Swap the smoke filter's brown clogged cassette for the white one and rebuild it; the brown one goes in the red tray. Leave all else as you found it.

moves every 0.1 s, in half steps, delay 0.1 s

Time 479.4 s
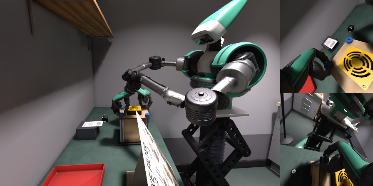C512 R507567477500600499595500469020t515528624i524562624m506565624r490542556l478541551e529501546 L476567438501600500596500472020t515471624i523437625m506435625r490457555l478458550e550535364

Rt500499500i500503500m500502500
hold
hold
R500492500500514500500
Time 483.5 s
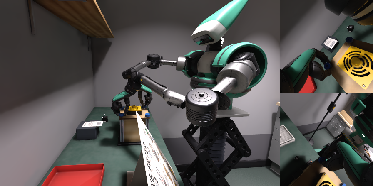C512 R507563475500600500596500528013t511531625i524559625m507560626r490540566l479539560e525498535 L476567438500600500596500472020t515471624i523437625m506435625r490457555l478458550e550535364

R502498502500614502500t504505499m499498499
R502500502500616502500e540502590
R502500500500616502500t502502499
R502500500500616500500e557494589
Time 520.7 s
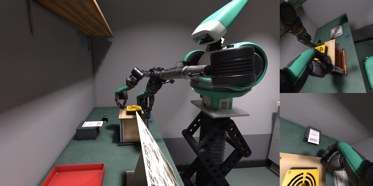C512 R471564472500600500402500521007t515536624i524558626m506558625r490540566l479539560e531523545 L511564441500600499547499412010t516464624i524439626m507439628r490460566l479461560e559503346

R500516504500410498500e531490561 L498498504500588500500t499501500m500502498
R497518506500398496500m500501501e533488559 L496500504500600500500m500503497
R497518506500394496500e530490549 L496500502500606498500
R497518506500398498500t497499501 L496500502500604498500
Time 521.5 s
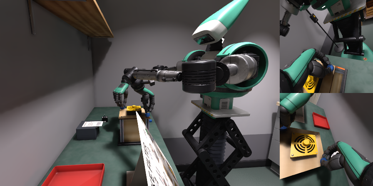C512 R472564472500600501461501408007t518536625i524558626m506557625r490540566l479539560e536520555 L512564442499600501422500437008t515465624i523442625m507441625r490460566l479461560e542511366

R494520503498390498500m501503502 L496502502496608500500e454492588
R492518503496384498500t493499500 L494502499496614500500e463482585
R492518503496382498500t492499500m501504502 L492502499498616502500e471474576
R494508501496410498500t491498500m500504502 L494510499498588500500e483482555
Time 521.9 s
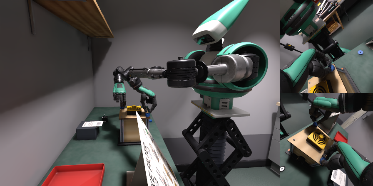C512 R472564473499600501538501408005t518538624i524558626m507557625r490540566l479539560e528521539 L512564442500600502401499512008t515465624i523442625m507441625r490460566l479461560e534508382

R496492498498456498500 L496526498496542500500
R496488498500516500500t492496500m500504502 L496526498498482502500
R498490498502570502500t501499500m500501500 L498516498498426502500
R500498502502604502500t505500500m500498499e541510602 L498516498498394502500e524516434
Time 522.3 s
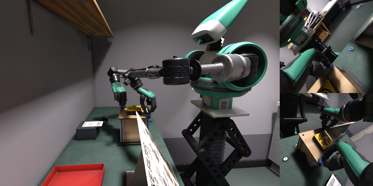C512 R471562472499600501535502406010t510534624i524558626m507561627r490540566l479539560e528520539 L511566442500600501400500508008t514465624i523443625m507442624r490460566l479461560e535509382

R498500500500616502500t505501500 L496516498498384500500m500499502e533510419
R498500500498612502500 L496514498500386500500e539508415
R498496498498606502500m500499499 L496514496500392500500t502499500i501498501e545508418
R498498498500604502500e523496536 L498516496500396500500m499498503e551504420
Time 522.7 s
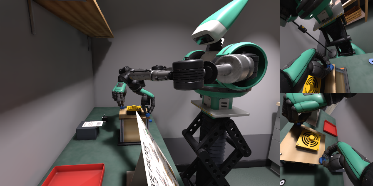C512 R471562473501600501457501410008t514535624i524558626m507559626r490540566l479539560e536519556 L511566442499600500424499434008t514465624i523443625m506443624r490460566l479461560e542510366

R498498498500604504500e515524511 L499516494500396500500i501497502e557498423
R498500498500604504500 L499516494500394498500e558490429
R496498498500604502500 L499516494500396498500t502498500m500497503
R496500498502602502500 L499516494500398498500i501496501m500496503
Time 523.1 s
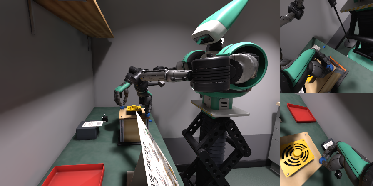C512 R472562473501600500408500462008t514535624i524558626m507558625r490540566l479539560e537522555 L511566442499600500489500401007t514466625i524444625m506443625r490460566l479461560e553507352

R496498498502596502500 L501518494498404498500i501495501
R498498498502588502500 L503518494498410498500
R498502500502578500500 L502514496500420498500t502498499m501496503e517500485
R498516500504550498500 L502502498500450498500i500496501m501495503e511518491
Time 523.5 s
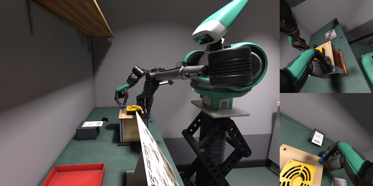C512 R471562472500600499403500524008t514535624i524558626m507558625r490540566l479539560e531525544 L511566442499600500550500413008t515465625i524441626m506443625r490460566l479461560e559504346

R498526500504514498500 L502488498500486498500
R500522500502468498500 L502488500500530498500i500501500
R502514502500432498500m500501501 L502492502500566500500t499501500i500502499m500501500
R502514504500412498500 L500496504500588500500i500503499m500503498
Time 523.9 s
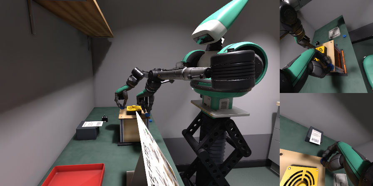C512 R471564472500600500400500509008t515534625i524558626m506557624r490540566l479539560e533525547 L512564441500600499536499407009t517463624i524440626m507438627r490460566l479461560e559506346

R502516504500402496500t501501500m500502502 L496500502500598500500
R500516504500396496500m500503502 L496500502500602500500
R500516504498396496500t500502500 L498500502500602500500e447520556
R500516504498396498500m500504503 L498500502500602500500
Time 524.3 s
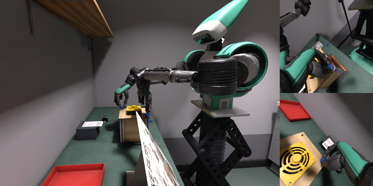C512 R472564472500600501419501442008t516534625i524558626m506556624r490540566l479539560e538523556 L512564442499600500467499406008t516465624i524442625m507441626r490460566l479461560e550510355

R498516504498398498500t499503499m500505503 L498500500500602498500e446506570
R496516504498398498500m500506504 L496500500498602498500
R494516503498394496500t498503499m500507504 L496502500498604500500e449486584
R494516503496388496500t497504499 L496502502498610500500
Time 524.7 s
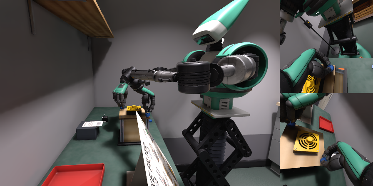C512 R472564472500600502478501402008t518534625i524558626m506555623r490540566l479539560e535524552 L512564442499600501412500453008t516465624i524442625m507441626r490460566l479461560e540511370

R494514501496384496500t496504499m501509505 L494500499498614500500e463478585
R492514501496382498500t495504499 L494500499498616502500e469454582
R494514497498410498500t494504499m501510505 L494500497496586502500e481446561
R496514496498456498500t493503499 L494500496496542500500
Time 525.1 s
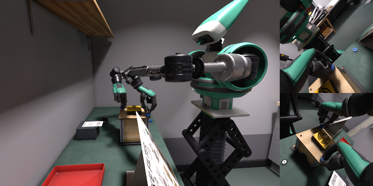C512 R472564473499600500551501414007t518535625i524558626m506556624r490540566l479539560e526522534 L512564442500600501403500526008t516465624i524442625m507441626r490460566l479461560e533503385

Rm500511505
Rt494504498
Ri499500500m500512506
hold
Rt499503499i499500499m500513506
